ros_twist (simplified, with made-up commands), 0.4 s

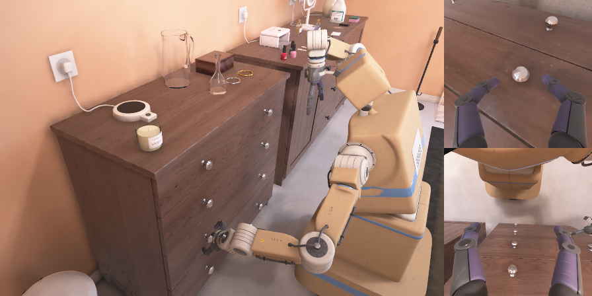R 324 54 503, -15 -1 -99, 0 100 -1, 126, tips 0 -74 146, 0 74 147. L 502 502 81, 64 -39 -67, 0 86 -50, 75, tips 0 51 146, 0 -41 143. Camera 28 1172 1020, 45 -70 -55, -84 -54 1

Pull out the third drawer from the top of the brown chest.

right_twist: {linear: {x: 0.000, y: 0.000, z: 0.000}, angular: {x: 0.00, y: 0.00, z: 0.00}}
right_gripper: {position: 0.126}
right_thumb: {thumb_x: 0.000, thumb_y: 0.000, thumb_z: 0.000}
right_index: {index_x: 0.000, index_y: 0.000, index_z: 0.000}
left_twist: {linear: {x: 0.050, y: -0.023, z: -0.036}, angular: {x: 0.00, y: 0.00, z: -0.01}}
left_gripper: {position: 0.054}
left_thumb: {thumb_x: 0.000, thumb_y: -0.027, thumb_z: -0.024}
left_index: {index_x: 0.000, index_y: 0.018, index_z: -0.020}
